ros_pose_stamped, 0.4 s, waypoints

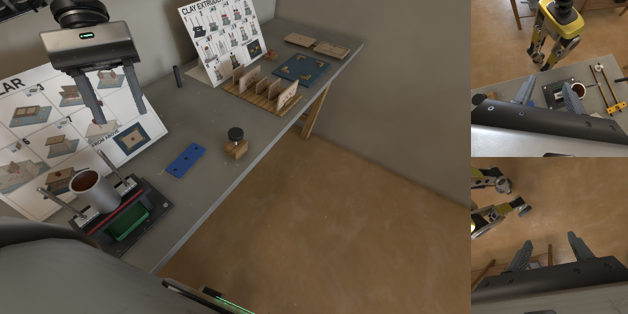R 299 -301 290, 0 0 -100, 92 -39 0, 70. L 292 292 294, -46 -44 -77, -69 73 0, 53. Base. Head 20 52. Camera 110 26 509, 58 21 -79, 34 -94 0
right_pose: {position: {x: 0.2988, y: -0.3007, z: 0.2903}, orientation: {x: -0.833, y: -0.554, z: -0.002, w: 0.000}}
right_gripper: {position: 0.0701}
left_pose: {position: {x: 0.2923, y: 0.2925, z: 0.2937}, orientation: {x: 0.348, y: -0.874, z: 0.127, w: 0.315}}
left_gripper: {position: 0.0532}
base: {forward: 0.0000, left: 0.0000, turn_left: 0.000}
head: {pan: 0.350, tilt: 0.907}

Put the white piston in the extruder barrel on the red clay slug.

right_pose: {position: {x: 0.2989, y: -0.3011, z: 0.2901}, orientation: {x: -0.832, y: -0.554, z: -0.002, w: 0.001}}
left_pose: {position: {x: 0.2919, y: 0.2919, z: 0.2936}, orientation: {x: 0.348, y: -0.874, z: 0.127, w: 0.315}}
base: {forward: 0.0999, left: -0.0052, turn_left: -0.096}
head: {pan: 0.348, tilt: 0.906}
